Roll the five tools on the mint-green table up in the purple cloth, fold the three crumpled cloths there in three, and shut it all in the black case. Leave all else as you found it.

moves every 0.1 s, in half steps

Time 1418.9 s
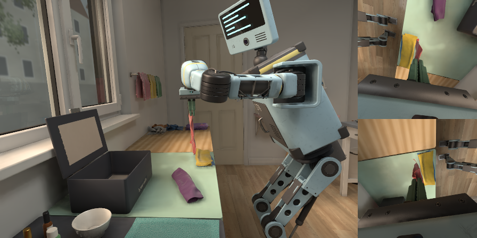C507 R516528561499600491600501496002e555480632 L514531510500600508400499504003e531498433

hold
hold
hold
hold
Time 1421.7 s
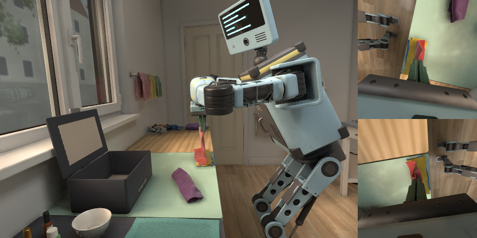C507 R530549561500600491600500496002e557489637 L526551510500600509400500504003e533508429

hold
hold
hold
hold
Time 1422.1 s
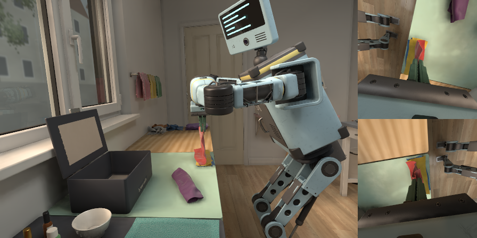C507 R530549561500600491600500496002e557489637 L526551510501600509400500504003e533508429

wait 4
R508504502 L506504500
R514508501 L514508499
R518512499 L520514499
R518516499 L520516499
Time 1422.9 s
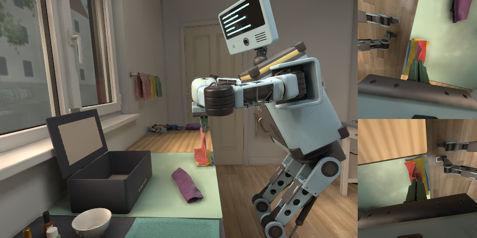C507 R531550561500600491600500496002e558490638 L528552510500600509400500504003e533509429

R512520500 L512520498
R502520500 L502520498
R492522500 L490520500
R482522501 L480522501
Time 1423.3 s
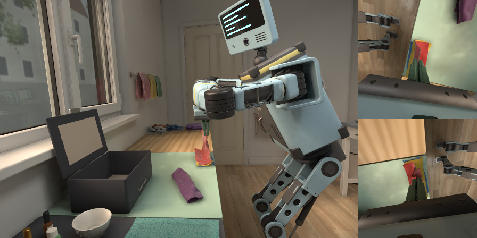C507 R533555561500600491600500496002e558492638 L530557510501600509400500504003e534512429

R476522501 L476522501
R478520501e494506492 L478520501
R480520501e496502496 L478520501
R480518501 L480520501
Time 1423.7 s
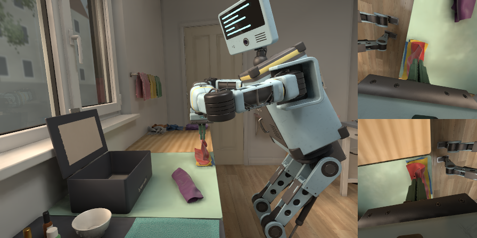C507 R528559561500600491600500496002e556494637 L525562510501600509400500504003e534514429

R480518501 L480516501
R482516501 L484514501
R486510501 L486510501
R492506500 L492506500
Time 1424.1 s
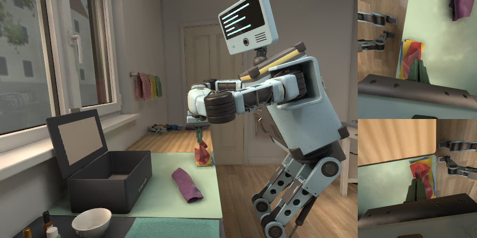C507 R524563561500600491600500496002e555496635 L521565511501600509400500504003e534515430

L496504500
hold
L500500500
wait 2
R496504500 L496502500
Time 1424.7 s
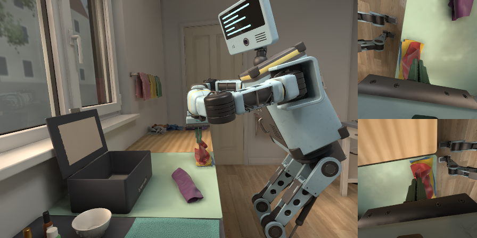C507 R524563561500600491600500496002e555496635 L521566511501600509400500504003e534516430

R490508500 L490506500
R486512501 L484512501
R482516501 L482516501
R482518501 L482518501
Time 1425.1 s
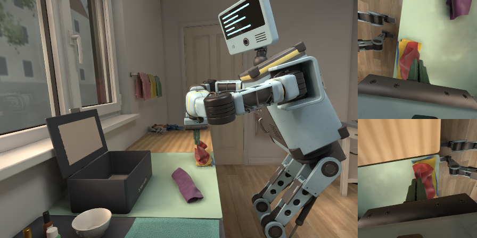C507 R521565561500600491600500496002e554497634 L518568511501600509400500504003e534517430

R482518501 L482518501
R482520501 L482520499
R482522501500498502500 L486520499e498500504
R484520501 L488518500
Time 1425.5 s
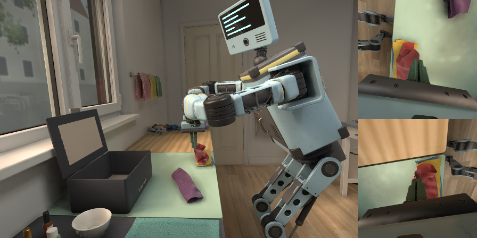C507 R518569561500600491600500496002e553500633 L515572511501600509400500504003e534518431

R486516501 L490514500500500502500
R490512500 L494512500
R494508500 L498508500
L498504500
